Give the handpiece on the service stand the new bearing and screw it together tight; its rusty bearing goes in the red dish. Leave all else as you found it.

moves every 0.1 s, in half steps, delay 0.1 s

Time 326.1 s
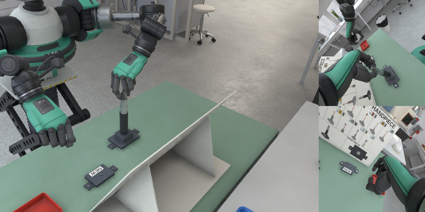C534 R442629396507600503576497435011t517528606i517566607m507544574r490540566l479540559e335586406 L477622449501600499577500564011t516467625i524441625m505442625r490457555l478458550e497587546

L496502500502620498500t500487496i498508497
L496500502502602498500t501494499i499503499m500502500
L496500502502578498500t501500500i500499500m499500500
L496500502501564496500t501500500i500498500m499498500e461488442
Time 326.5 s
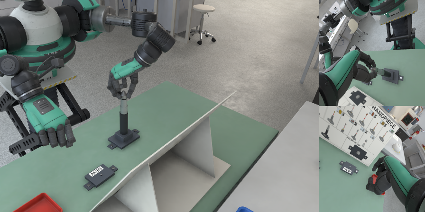C534 R442629396507600503576497435011t517528606i517566607m507544574r490540566l479540559e335586406 L477622448499600499599501489013t515469625i524441625m506443625r490457555l478458550e489589524

L498502502501558496500t500501499i500498500m500497500e462474450
L500500502502508498500t500501499i500497500m500497500e492468497
L500500500502436498500t499502499i500495500m500495500r500500501
L502500504502392500500i500496500m500495500r500501502l500501501e559490605
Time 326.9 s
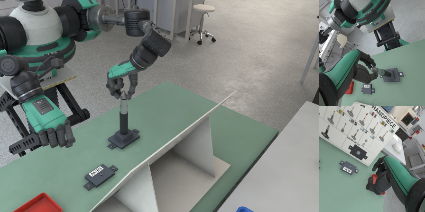C534 R442629396507600503576497435011t517528606i517566607m507544574r490540566l479540559e335586406 L476622448500600499598500482020t516472624i524437625m505439625r490457556l478458550e487585521

L503500506502378502500t499501500m501496500r500502506l501502505
L500498504500376502500t499499500r500501504l501501504
L498498502500378500500r500501506l501501506e526474614
L500498500500384502500r500501505
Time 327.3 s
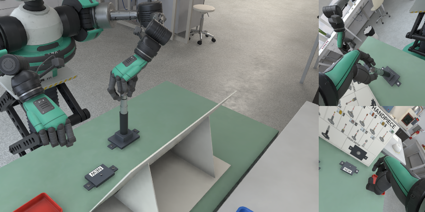C534 R442629396507600503576497435011t517528606i517566607m507544574r490540566l479540559e335586406 L477622449500600500583500556023t515473624i524434625m506435625r490459561l479460555e495584539

L502496500498392502500l500501504e497450575
L504498501498400500500l500500502e482426549
L502498502500406500500r500500501
L500496500500410500500
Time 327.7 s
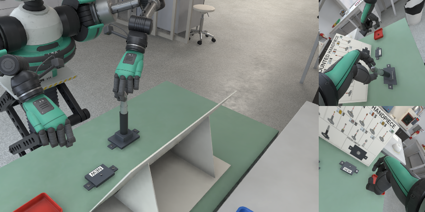C534 R442629396507600503576497435011t517528606i517566607m507544574r490540566l479540559e335586406 L477622449500600500519500598023t515472624i524434625m506435625r490460565l479461559e495572555

L498500500500410500500e458422489
L500500500500406500500
L502498500502400500500
L502498500502392500500e441440429
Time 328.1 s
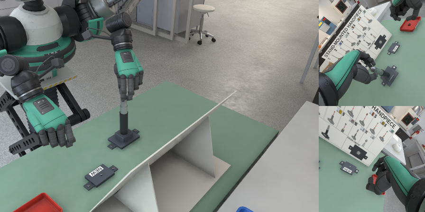C534 R442629396507600503576497435011t517528606i517566607m507544574r490540566l479540559e335586406 L477622449499600500444500583023t515472624i524434625m506435625r490460566l479461559e484553550

L500498498502384500500
L500498498500378500500
L498500498502378500500e475526398
L498500500502378500500e488548401
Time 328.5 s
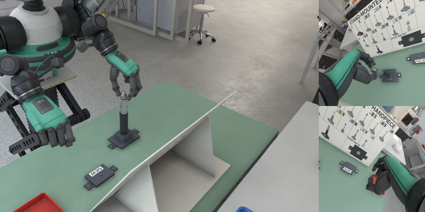C534 R442629396507600503576497435011t517528606i517566607m507544574r490540566l479540559e335586406 L477622448500600498402500522023t515472624i524434625m506435625r490460566l479461559e475547537

L500504502502378502500t500497500i500503500m500502500
L498500500502378502500t500496500i500505500m500504500
L494500501502378502500t501500500i500505500e480564422
L496502502502378502500t500501500i500505500m500504500e478558436
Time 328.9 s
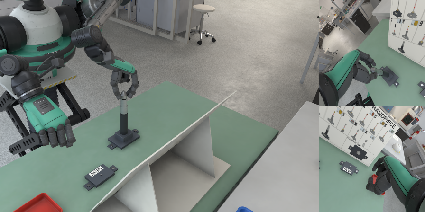C534 R442629396507600503576497435011t517528606i517566607m507544574r490540566l479540559e335586406 L477622448500600498422499437018t515470624i524438625m506437625r490460566l479461559e470556517

L500504502502390504500i500505500m500499500e459530447
L500498500500434502500t500495499i499502499m500500499
Lt501489497i499503498m500503498r500500498l500500498
Lt501485496i499505498m500506498r500500497l501500497
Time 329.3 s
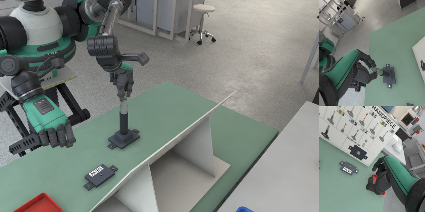C534 R442629396507600503576497435011t517528606i517566607m507544574r490540566l479540559e335586406 L477622449500600500474500403015t515469624i524441625m506438625r490460566l479461559e464564507

Lt501490497i499504498
L498498500500512500500t501488496i499505498r500500497l501499497
L498500502500554500500t501488497r500500497e527496521
L498500502500598500500i499506498m499506498r500500497l500500498e544486545
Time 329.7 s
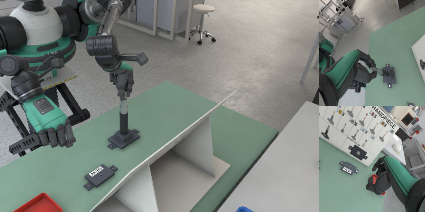C534 R442629396507600503576497435011t517528606i517566607m507544574r490540566l479540559e335586406 L477622448500600500466500406013t516467623i523441625m506439625r490460562l479460556e464564507

L500498502500618498500t499489497r500500497l500500498
L500498502500622498500
L498500502500622498500t499488496r500499497l500499498
L500500502500622498500
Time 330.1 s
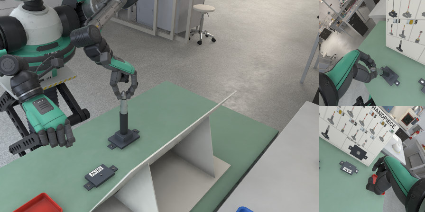C534 R442629396507600503576497435011t517528606i517566607m507544574r490540566l479540559e335586406 L477622448500600499404500473012t517468624i523441625m506440624r491460558l479460553e476558523

L500498502500622498500
L500498502500622498500t498488496r499499499l500499499e555512602
L500500502500624500500
L502498502498622500500e548540597
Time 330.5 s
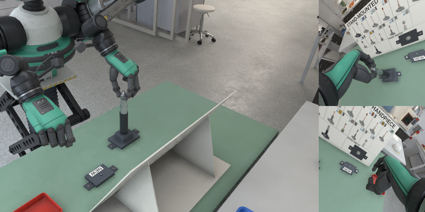C534 R442629396507600503576497435011t517528606i517566607m507544574r490540566l479540559e335586406 L477622448500600500413500549012t516468624i523441625m506440625r490459557l478459552e484559537

L502498502498614498500r500498499
L502498502496604499500
L502498502496600500500
L504498501498598500500
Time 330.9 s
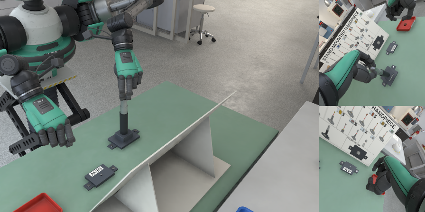C534 R442629396507600503576497435011t517528606i517566607m507544574r490540566l479540559e335586406 L477622448500600500476500597012t516467624i523441625m506439625r490457556l478458551e493568553

L502498500498598498500e521576491
L500500500498602498500t497489497
L500500500498604500500
L500500498500612500500
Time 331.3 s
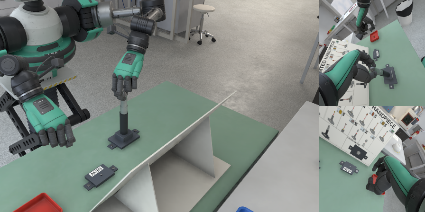C534 R442629396507600503576497435011t517528606i517566607m507544574r490540566l479540559e335587406 L476622449501600500547499588013t515468624i523441625m506439625r490457556l478458551e498583553

L500500498500618500500e482528405
L500500498500622500500
L500500498500620500500t499490497i499504499m500504498
L498500498500600500500t499496499i500501500m500502499e454494403
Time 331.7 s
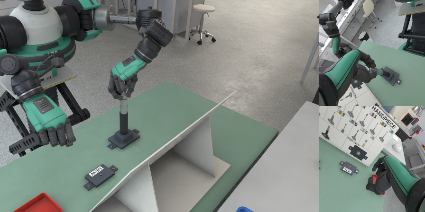C534 R442629396507600503576497435011t517528606i517566607m507544574r490540566l479540559e335586406 L477622449501600499598499522013t515468624i523441625m506439625r490457556l478458551e494589534

L498500498500576500500t500501500i500499500m500499500
L498500498500564500500
L498500498500556500500t499502500i500498500m500498500e462478450
L498500498502500500500t499502500i500498500m500497500e495472505
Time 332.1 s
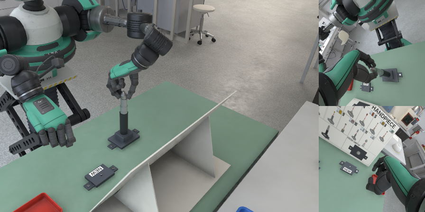C534 R442629396507600503576497435011t517528606i517566607m507544574r490540566l479540559e335586406 L477622449499600499594500467016t516470624i524440625m506438625r490457556l478458551e485588518

L500500498502430500500m500498500e538486566
L502500502500388502500
L502498504500378502500e555494622
L500498504498378502500t500499500
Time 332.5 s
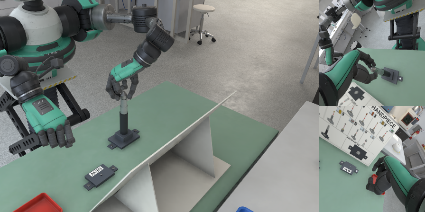C534 R442629396507600503576497435011t517528606i517566607m507544574r490540566l479540559e335586406 L477623448501600500599499517020t515472624i524438625m506436625r490457556l478458551e490585527

L496498500498378502500e526474612
L498496500499384504500
L502496500499392504500i500499500m500499500r500502502l500501501e497450573
L502496500496400502500t500501500i500498500r500501504l501503503e482426549
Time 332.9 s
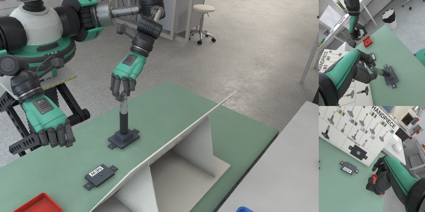C534 R442629396507600503576497435011t517528606i517566607m507544574r490540566l479540559e335586406 L477623449500600501543499590020t515471624i524437625m506436625r490457556l478459551e496577552

L500496500498406500500r500501503l501502505
L498498502500410502500r500503503
L498500500500410502500i500499500m501499500r500502504l500500503e462428487
L500500498500406500500l500500503
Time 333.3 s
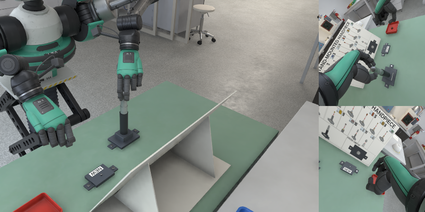C534 R442629396507600503576497435011t517528606i517566607m507544574r490540566l479540559e335586406 L477622449500600500484500599022t515472624i524436625m506435625r490460561l479461556e492565556

L500498498500400500500r500500502l500500502
L500498498500390502500r500500502l500500502e443442427
L500500500502382502500r500500502
L500498500502378500500r500500502
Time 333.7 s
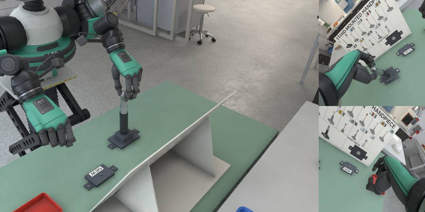C534 R442629396507600503576497435011t517528606i517566607m507544574r490540566l479540559e335586406 L477622448499600499420500560022t515472624i524435625m507434625r490460564l478461559e482551546

L498500498502378500500e463514398
L496502499502378502500
L496504500502378504500i500503500m500503500
L496502500500378502500i500504500m500504500
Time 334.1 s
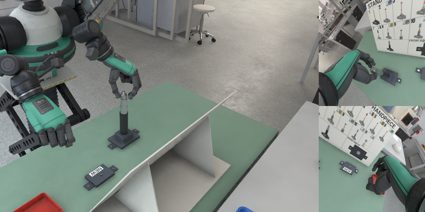C534 R442629396507600503576497435011t517528606i517566607m507544574r490540566l479540559e335586406 L478622448500600499406500465023t515473624i524436625m507435625r490460565l478461559e470553521

L494500501500378502500m500504500e493574424
L496502502502378504500i500504500m500504500e488568435
L500504502503394506500i500504500m499500500e466534450
L498500498500438502500i500504500m500499500
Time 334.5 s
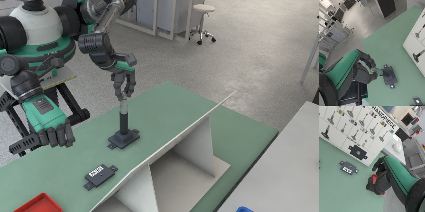C534 R442629396507600503576497435011t517528606i517566607m507544574r490540566l479540559e335586406 L477623449500600500465500406018t515472624i524441625m506439625r490460565l478461559e465564508

Li500504500m500498500
Lt500495499i499502499m500503499r500499500
Lt501490497i499504498m500506498r500499498l501500498
Lt501486496i498506497m500507497r500500497
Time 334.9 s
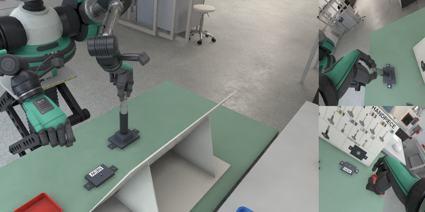C534 R442629396507600503576497435011t517528606i517566607m507544574r490540566l479540559e335586406 L477622449500600500474500403015t515470624i524441625m506439625r490460565l479461559e464565506

L498500500500516500500t501489497m500505498r500500497l501499497
L498500502500560500500t500493499i499505499m499504499r500500497e529494527
L498498502500600500500t500492498i499505498r500500497l501500498
L498498500500618498500t500490497i499506498m500504499r500500497l500500498
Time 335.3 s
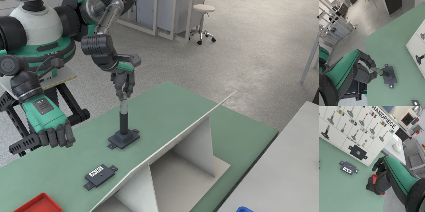C534 R442629396507600503576497435011t517528606i517566607m507544574r490540566l479540559e335586406 L477623448500600499448499415014t516469624i524441625m506440624r490460561l479460556e466564509

L498498500500622498500t499488496m500505498r500500497l500500498
L498498502500624498500l500500498
L500498502500624498500t499489497i499507498r500499498l500499498
L500498502500622498500l500499498
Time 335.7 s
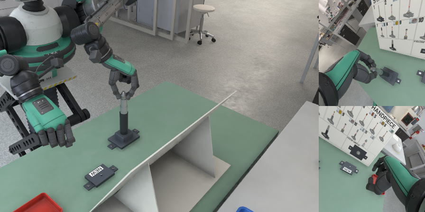C534 R442629396507600503576497435011t517528606i517566607m507544574r490540566l479540559e335586406 L477622448500600499401500487013t516468624i524441625m506440625r491460558l479460553e475558523

L500498502500622498500
L500498502500622500500i499506498r499499499l500499499e557534602
L502498504498620500500e548542597
L502498504498614498500
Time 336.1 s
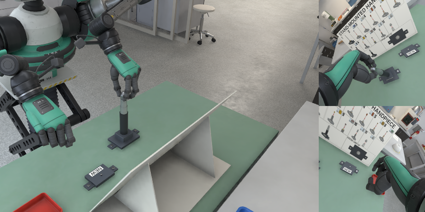C534 R442629396507600503576497435011t517528606i517566607m507544574r490540566l479540559e335586406 L477622448499600500435499576013t516469624i524442625m506440625r490458557l478458551e490563547

L502498502496606499500t498489497i498506498r500499499
L502498502496600499500e525554535
L502498502498598498500
L502498500498598498500e521578491
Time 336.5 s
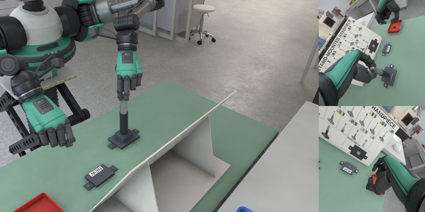C534 R442629396507600503576497435011t517528606i517566607m507544574r490540566l479540559e335586406 L476623449501600501504499600013t516468624i524441625m506440625r490458556l478458551e496574555

L502500500498602500500
L502500500498606500500
L500502500498612500500
L500500498500618500500
